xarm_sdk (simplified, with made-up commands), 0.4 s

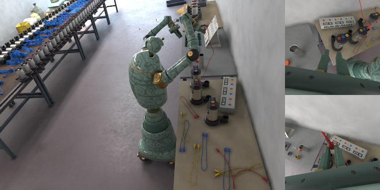R 496 -69 665, 71 9 -70, 13 -99 0, 12. L 450 338 478, 37 -59 -72, -84 -54 1, 19. Base. Camera -250 -1641 1428, 8 79 -61, 96 -23 -17
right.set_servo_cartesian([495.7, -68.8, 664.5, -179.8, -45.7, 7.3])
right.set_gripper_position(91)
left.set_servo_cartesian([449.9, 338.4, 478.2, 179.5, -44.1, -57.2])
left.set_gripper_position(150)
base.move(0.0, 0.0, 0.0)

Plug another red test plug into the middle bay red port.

right.set_servo_cartesian([512.1, -79.5, 724.0, -180.0, -54.8, 6.8])
right.set_gripper_position(0)
left.set_servo_cartesian([450.1, 338.6, 478.0, 179.5, -44.1, -57.2])
